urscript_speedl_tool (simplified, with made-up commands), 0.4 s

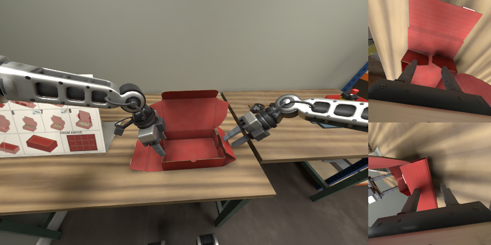R 180 369 305, -67 74 -4, 74 67 6, 52. L -81 364 284, 26 96 3, -8 -1 100, 62. Base. Head -6 42. Camera 429, 0 67 74, 100 0 0

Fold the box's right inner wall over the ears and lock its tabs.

right: speedl(in_tool([0.001, -0.070, 0.044, -0.25, 0.02, 0.00]), a=5)
right: rq_move(162)
left: speedl(in_tool([-0.001, 0.000, 0.001, 0.00, 0.00, 0.00]), a=5)
left: rq_move(110)
set_base([0.000, 0.000, 0.000])
set_head([0.00, 0.00])
